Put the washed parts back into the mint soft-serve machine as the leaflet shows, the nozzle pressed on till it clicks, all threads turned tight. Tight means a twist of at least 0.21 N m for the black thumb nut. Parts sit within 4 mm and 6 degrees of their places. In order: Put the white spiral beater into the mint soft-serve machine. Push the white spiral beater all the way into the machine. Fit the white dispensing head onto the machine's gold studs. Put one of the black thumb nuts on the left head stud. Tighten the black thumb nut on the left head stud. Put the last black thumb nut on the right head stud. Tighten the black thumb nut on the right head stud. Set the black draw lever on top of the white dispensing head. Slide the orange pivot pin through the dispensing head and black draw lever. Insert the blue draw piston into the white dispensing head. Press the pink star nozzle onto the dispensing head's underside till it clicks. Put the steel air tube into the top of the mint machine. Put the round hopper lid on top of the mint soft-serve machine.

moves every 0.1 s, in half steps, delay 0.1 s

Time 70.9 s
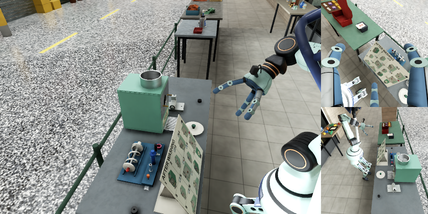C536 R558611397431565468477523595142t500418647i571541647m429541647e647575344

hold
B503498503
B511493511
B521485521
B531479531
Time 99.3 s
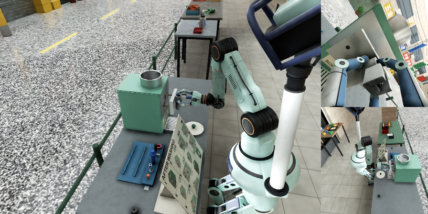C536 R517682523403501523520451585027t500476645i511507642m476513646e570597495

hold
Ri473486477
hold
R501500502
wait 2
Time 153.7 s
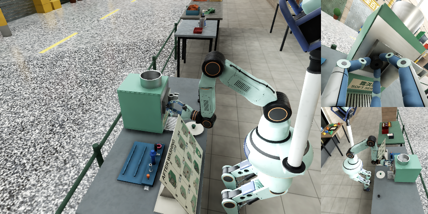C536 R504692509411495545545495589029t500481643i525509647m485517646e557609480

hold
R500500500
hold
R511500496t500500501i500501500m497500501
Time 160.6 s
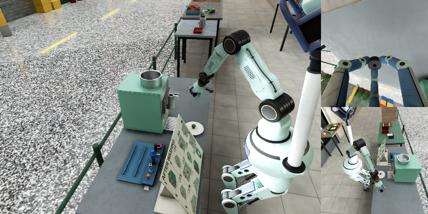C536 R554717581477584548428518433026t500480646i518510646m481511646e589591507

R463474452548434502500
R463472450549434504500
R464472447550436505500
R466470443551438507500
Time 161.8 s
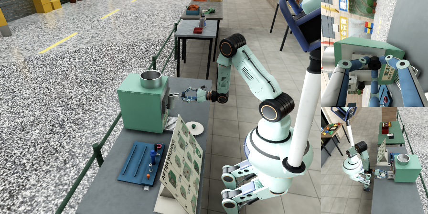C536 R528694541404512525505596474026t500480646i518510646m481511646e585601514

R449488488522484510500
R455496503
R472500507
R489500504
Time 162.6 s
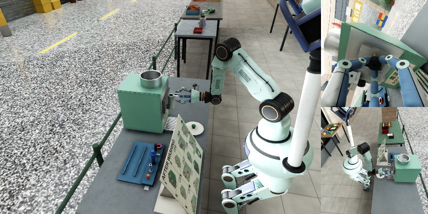C536 R517691540401503517501599488026t500480646i518510646m481511646e581604513

R491502501501506502500
R489500502
R489500504
R489500504
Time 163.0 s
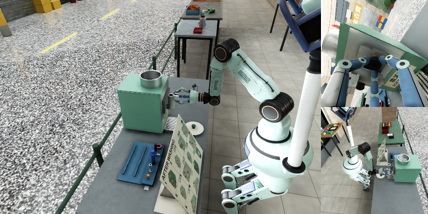C536 R515691540402502519500599489026t500480646i518510646m481511646e579605512

R489500502
R489500502
R488500503
hold
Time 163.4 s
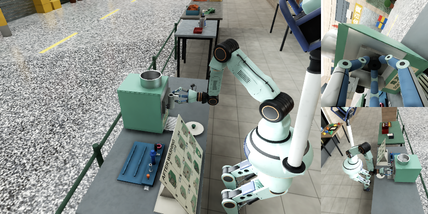C536 R513691541402502519500599489025t500479646i518510646m482510645e578605512

R500500500
hold
hold
hold
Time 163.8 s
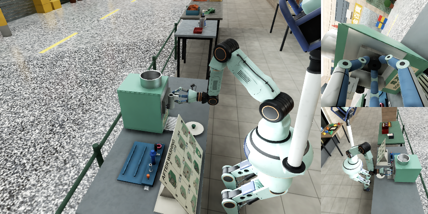C536 R513691541402502519500599489025t500480646i518510646m482510645e579605512

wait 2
R499502503500488500500i486491493m514493494
R499504503498476501500t500511495i487492494m512494495
R500504504498474501500i488492494
R499504503489476502500t500510495i489493495m511494495
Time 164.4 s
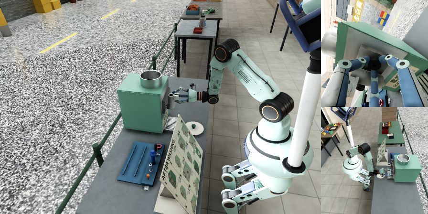C536 R513691541400502508501599488026t500479646i518509646m481511646e581606516

R501502502450484502500i490494496
R500502500405492500500t500510496i491495497
R499502498385498498500
R500502500383500499500
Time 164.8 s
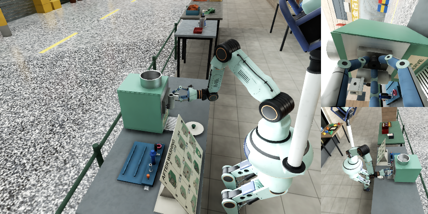C536 R514691541400501499502583444027t500479646i518509646m481511647e582607518

R500502500381500499500
R499502498381500499500m511493494
R499502498382500498500i490494495
R499502498381498499500
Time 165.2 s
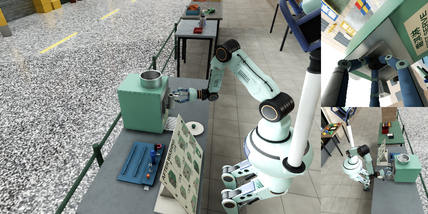C536 R514691541400501500500509400026t500480646i519510647m481512646e582607518

R499502498381498499500
R499502498378500498500
R499502498382500498500
R499502498381500499500t500508497i488494494m508492496
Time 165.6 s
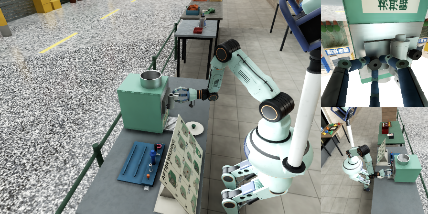C536 R514691541400501500499428431026t500480646i520509647m482512645e582607518

R499502498381498499500
R499502498381498499500
R500502500381500499500
R500502500382500498500i487496494m506492498
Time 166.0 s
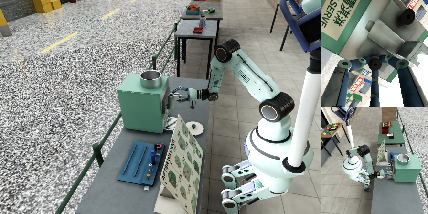C536 R514691541400501499499401513026t500480646i520509647m483512644e582608518

R499502498382498498500m505492498
R499502498379498500500i486496494
R498500501381500499500
R498502501381500499500t500507497i490497496m504495499
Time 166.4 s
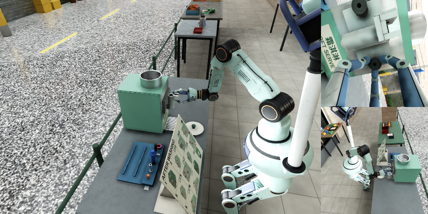C536 R514691541400501499499447585026t500479646i520510647m482511644e582607518

R498502501381500499500t500503499i497499499m502499500
R498502501398500497500t500499500i502501501m500501500
R498502501481500500500t500497500i503502501m498502500
R498502501567498500500t500496499i503503500m496502499
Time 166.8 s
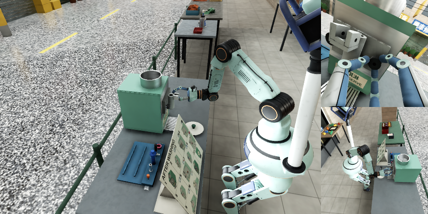C536 R514692541400502499499519598029t500477647i521509647m482511645e582608518

R498500501609498500500
R498498501617500501500i502501500m500500499
R499500498619500501500t500499500i502501500m500500501
R500500500619498501500i501501500m499500502
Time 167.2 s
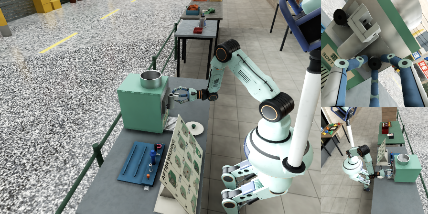C536 R513692541400502499498443582036t500474646i524512647m479513644e582608518

R500500500619498501500t500499501i500501500m498501502
R500500500619500501500m498501501
R500500500619500501500t500499500
R500500500617500501500
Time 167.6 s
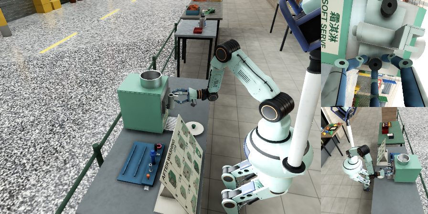C536 R513692541400501499499400507038t500473647i524513647m478513646e582608518

R500500500618500500500m499500501
R500500500617500501500m499500500
R500500500619498501500
R500500500618498502500
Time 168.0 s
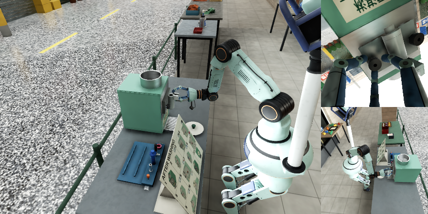C536 R513692541400502499500432427039t500472646i524513647m477514647e582608518

R500500500618500502500
R500500500617500501500
R500500500618500500500
R500500500619500501500
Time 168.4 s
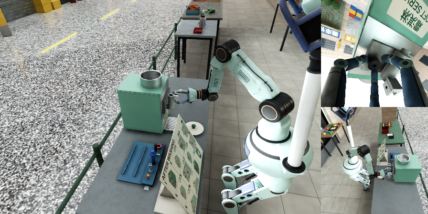C536 R513692541400502498502514401039t500472646i524513647m476514646e582608518

R500500500617500501500
R500500500619500501500t500504500i494497499m504498500
R500500500618498502500
R500500500610498502500t500504500
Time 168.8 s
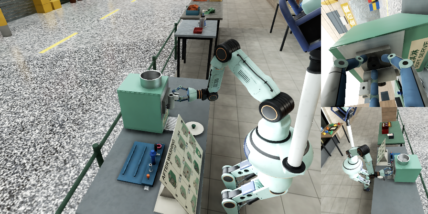C536 R513692541400502499502586449035t500474646i522512647m478513646e582608518

R500500500568500501500t500501500i499500500m500499500
Rt500503498i496498498m503498498
Rt500506497i492495496m507496496
R500500500500500500500t500504499i495497498m505498498
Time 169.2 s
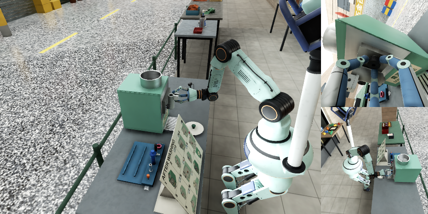C536 R513692541400501499501599487029t500476646i518511646m481511645e582608518

Rt500504499i495497498m504498499
R502500499493500500500i495497498m505497499
R500500500451500499500
R500500500406500498500
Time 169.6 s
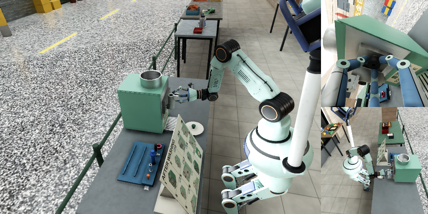C536 R513692541400501499502596472028t500477646i518510646m481511646e582608518

R500500500388500499500
R500500500381502499500t500505498i494497497m505496497
R500500500378502498500i492497497m506495497
R500502500381500499500t500506498i492496496m507494496
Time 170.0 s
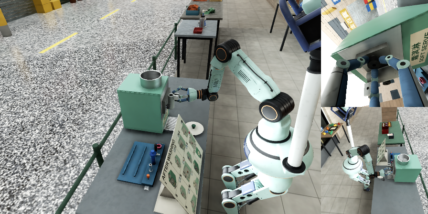C536 R513691541400501499501541409027t500478645i518510646m481512646e582607518

R498502501381500499500i491495496m508493496
R498502501382500498500
R500502500382500498500
R498502501382500498500
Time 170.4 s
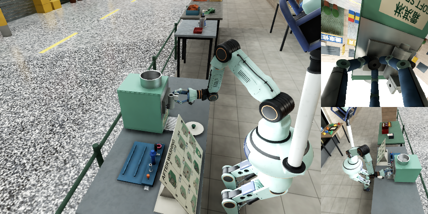C536 R513691541400501499500455411027t500478645i518511646m482512645e582608518

R498502501381500499500
R498502501381500499500
R498504501380500497500i490495495m506493497
R500504500380500497500i489496495m505492498
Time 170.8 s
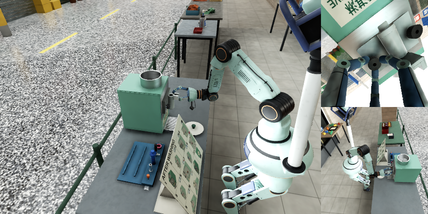C536 R513691541400501499499402479027t500478645i519510646m483512644e582607518

R500504500382500498500m504492498
R498504501382498498500i488496494
R497504499381498499500m504492498
R497502499381500499500
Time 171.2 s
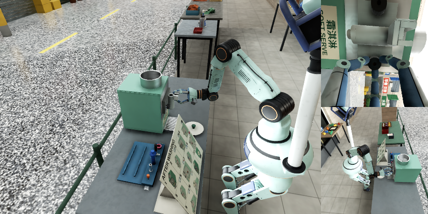C536 R514691541400501499498423563027t500478646i519510646m483511644e582607518

R497502499382500498500
R497504499383500499500
R497504499381500499500i490497497
R497504499382500498500t500504498i493498497m504496498
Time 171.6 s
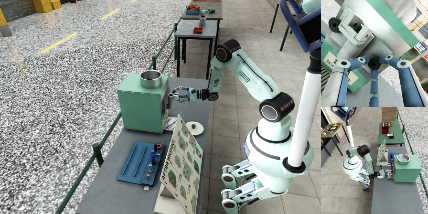C536 R514691541400501499499500600026t500478646i518510645m482510645e582607518

R497504499381500499500t500502499i497499499m502499499
R497502499397500498500t500499500i501501501m499501500
R495502499478498499500t500497500i502502501m498502500
R495502499570498500500t500498500
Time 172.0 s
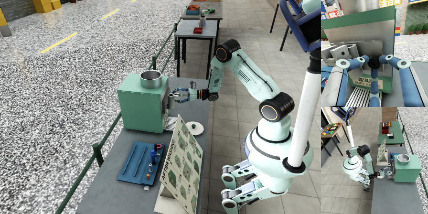C536 R514691541400502499500555583030t500476646i520511645m481511645e582608518

R497502499612498501500i501501500
R498500501619500501500
R500498500617500501500
R500500500619500501500i500498499
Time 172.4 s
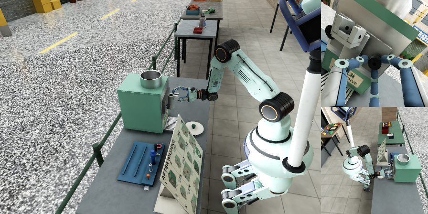C536 R513692541400502499499473596033t500474646i521513646m479512645e582608518

R500500500617498501500
R500500500619498501500
R500500500619500501500
R500500500617500501500i499499500
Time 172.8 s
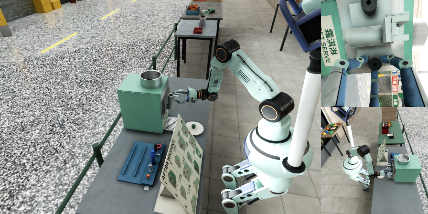C536 R513692541400501499498408540033t500474646i522512645m479512645e582608518

R500500500618500500500
R500500500617500501500i498499500
R500500500618500502500
R500500500617498501500
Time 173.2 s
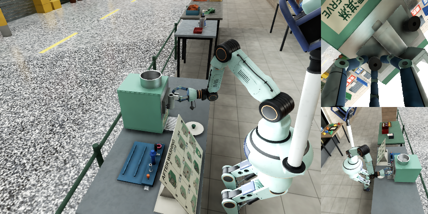C536 R513692541400501499499411454033t500474646i521512645m479512645e582608518

R500500500618500500500
R500500500618500502500
R500500500619500501500
R500500500618500500500i499499499
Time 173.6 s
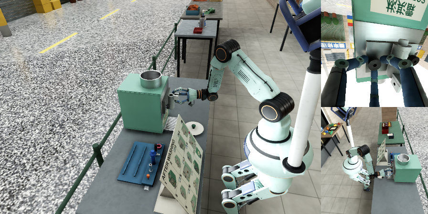C536 R513692541400501499501480402033t500474646i520511645m479512645e582608518

R500500500619500501500i500500499
R500502500619498501500i501500500m501500499
R500502500619498501500
R500500500617500501500t500504501i499500502m498502501
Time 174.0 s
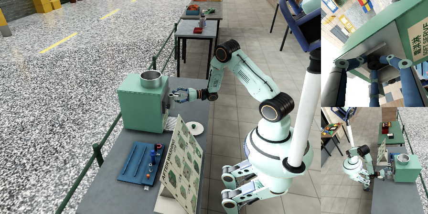C536 R513692541400502498502564423033t500474646i520511645m478512645e582608518

R500500500619500501500
R500500500608500501500
R500500500570500500500t500502499i499500500m502499500
Rt500505497i495497497m507496498
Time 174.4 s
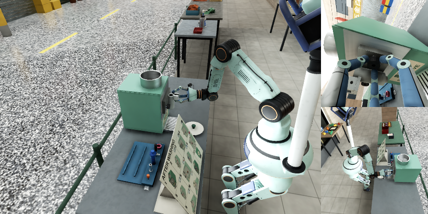C536 R513692541400502499502599486032t500476647i519511646m477513646e582607518

Rt500508496i491495495m511494496
Rm509495496
R502502499491500501500t500509497i491495497m508495497
R502500499452500501500i492495497
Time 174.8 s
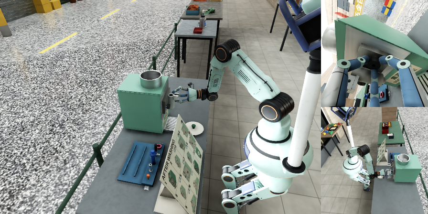C536 R513692541400502499502599485027t500477646i518510645m481511645e582608518

R502500499407500499500
R500500500385500498500
R500502500381500499500t500508497i492496496m506495497
R500502500381500499500i491496496m507493497
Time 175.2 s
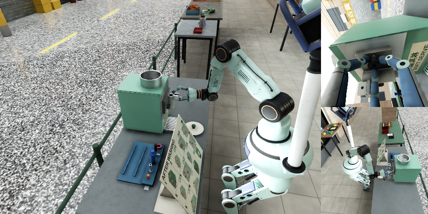C536 R513691541400501499502560420027t500478646i518510646m481512646e582608518

R500502500381500499500m507493496
R500502500381500499500
R500500500380500497500i492495496
R498500501382500498500
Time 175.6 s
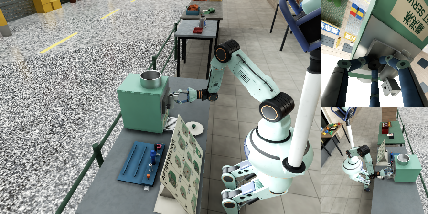C536 R513691541400501499501475403027t500479646i518511646m481512645e582608518

R498502501383500499500
R500502500382500498500i490494495
R500502500382498498500
R500502500381498499500
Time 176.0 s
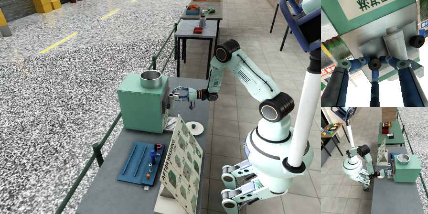C536 R513691541400501499499409459026t500479646i519510646m482512644e582608518

R500502500382500498500i489495494m505492498
R498502501382500498500
R498502501382500498500
R498502501381500499500
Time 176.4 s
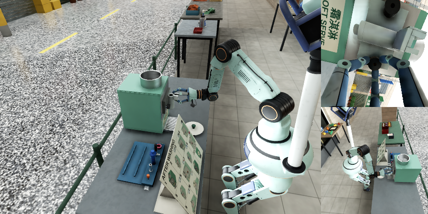C536 R513691541400501499498410543026t500479646i519510646m483512644e582608518

R498502501379500500500i487496494m504492498
R500502500381498499500
R500502500381498499500i488497496m504493499
R498504501382500498500
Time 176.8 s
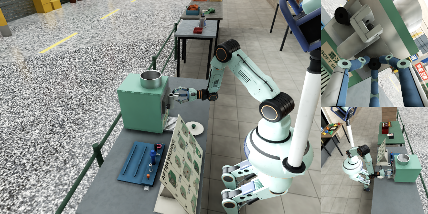C536 R513691541400501499499479598026t500478647i518510645m482511645e582608518

R497504499382500498500t500506497i492498497m504496498
R497504499382500498500t500502499i497499499m502499499
R497504499400500499500t500499500i501501500m499501499
R497502499481500500500t500497500i503502501m497502499
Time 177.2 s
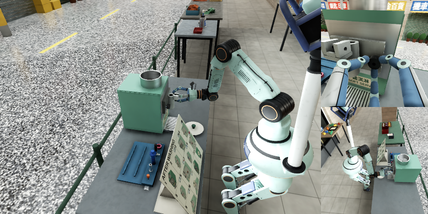C536 R513691541400501499500558582028t500477647i520509645m481511645e582608518

R496502500567498500500
R496500500609498500500m498501500
R498500501619498501500i501500500m501500500
R500500500617500501500m501500500
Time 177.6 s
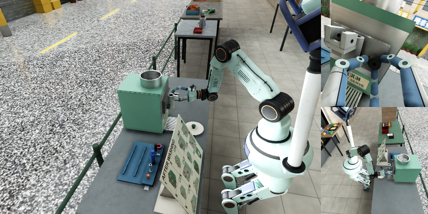C536 R513692541400501498498495600034t500474647i522512646m479512645e582608518

R500500500617500501500
R500500500617500501500
R500500500617498501500
R500500500618498500500
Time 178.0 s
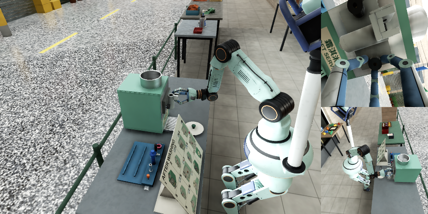C536 R513692541400502499498419559033t500474647i522512646m480512645e582608518

R500500500618500502500
R500500500619500501500
R500500500617500501500
R502500499619498501500
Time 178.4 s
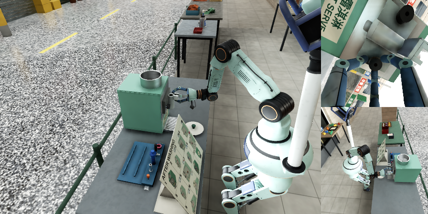C536 R513692541400502499499403475034t500474647i522512646m479512645e582608518

R500500500619498501500i499500500m501500500
R500500500617500501500
R499500498619500501500m502500500
R499500498619500501500
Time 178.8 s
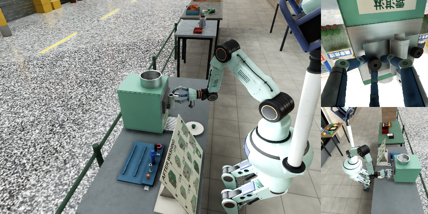C536 R513692541400502499501459409034t500474647i522512646m479512645e582608518

R500500500619500501500
R500500500617500501500m503499499
R500500500617500501500
R500500500619500501500
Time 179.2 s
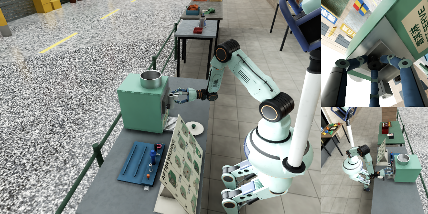C536 R513692541400502499502546411033t500474647i522512646m479512645e582608518

R500500500617498501500t500505500i498499501m498502501
R500502500617498501500m497502502
R501500502610500502500t500504500i497499501
R500500500570500500500t500502499i498500499m501499500
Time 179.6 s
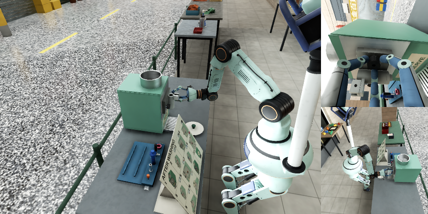C536 R513692541400502499502597476032t500477647i520511646m477513646e582608518

R499500498526500501500t500506497i495498497m507496497
Rt500509496i491495496m511494496
Ri491495496m509495496
R502502499493500500500t500509497m508495497
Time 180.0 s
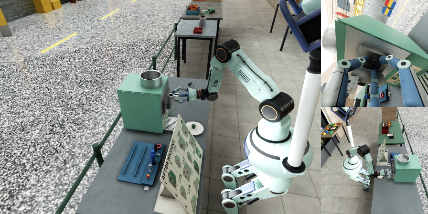C536 R513691541400501499501599487028t500478646i518510645m481511645e582608518

R502502499451500499500t500508497i493496497m506496498
R500502500406500498500t500509497i492496497m507495497
R500500500385500498500t500509496
R500502500381500499500m508495496
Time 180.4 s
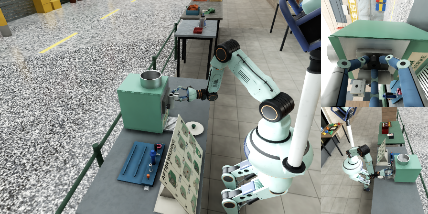C536 R513691541400501499502576435027t500478646i518510646m481512646e582608518

R500502500381500499500i491495496m508494496
R500502500382500498500
R500502500381500499500
R500502500382500498500
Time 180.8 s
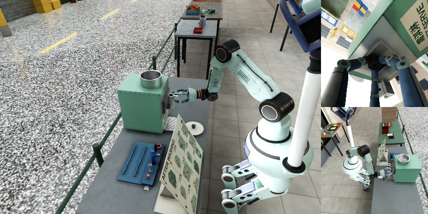C536 R513691541400501499501499400027t500479646i518510646m481512645e582608518

R499502498380500497500
R500500500381500499500
R500502500381500499500
R500502500382500498500
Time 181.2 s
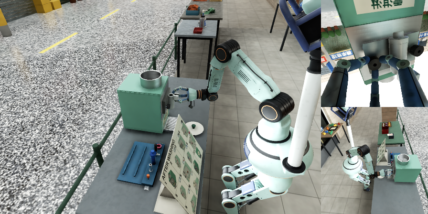C536 R513691541400501499500421439027t500479645i519510646m482513644e582608518

R500502500382500498500t500507498i489496494m505492497
R500502500381498499500t500506498i488496494
R498502501378498498500m504492498
R498502501381500499500
